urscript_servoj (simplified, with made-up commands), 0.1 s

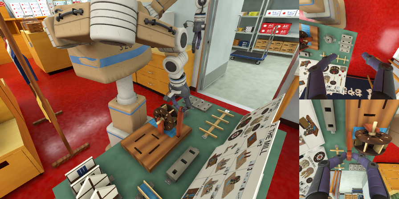R joints 100 16 -113 102 -54 3 11, 387 -83 205, 7 24 -97, -97 26 0, 7, tips 0 -12 145, 0 11 146. L joints 140 44 -125 124 -73 30 73, 320 309 362, 0 0 -100, 0 100 0, 66, tips 0 42 146, 0 -41 146. Torso joints 618. Base. Camera 544 -589 597, -44 71 -55, 86 51 -4
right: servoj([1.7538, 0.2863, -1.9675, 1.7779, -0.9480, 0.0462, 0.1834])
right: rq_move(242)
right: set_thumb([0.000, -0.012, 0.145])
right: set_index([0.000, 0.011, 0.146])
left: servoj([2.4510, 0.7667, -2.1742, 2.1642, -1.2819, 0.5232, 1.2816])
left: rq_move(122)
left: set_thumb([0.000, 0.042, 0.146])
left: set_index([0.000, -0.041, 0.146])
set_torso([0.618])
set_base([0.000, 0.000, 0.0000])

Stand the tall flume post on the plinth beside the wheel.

right: servoj([1.7470, 0.2877, -1.9712, 1.7749, -0.9441, 0.0410, 0.1777])
right: rq_move(255)
right: set_thumb([0.000, 0.000, 0.141])
right: set_index([0.000, -0.005, 0.138])
left: rq_move(121)
set_base([0.000, 0.000, 0.0002])
